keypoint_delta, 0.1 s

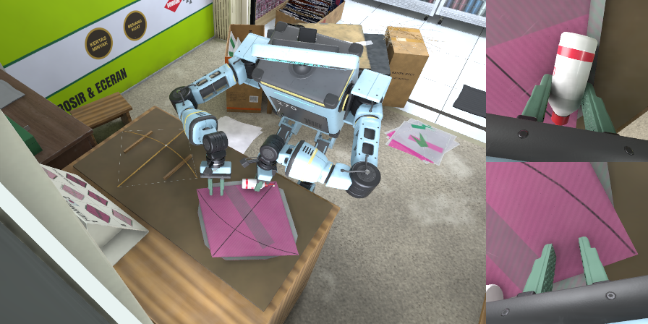R -92 1011 728, -1 93 -36, -100 0 2, 30. L 65 1005 763, -20 98 0, 1 0 100, 36. Base. Camera 1034, 1 75 66, 100 -1 0

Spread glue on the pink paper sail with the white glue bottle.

R500501500499500500499500500 L500485500499501464501501536 B500500500
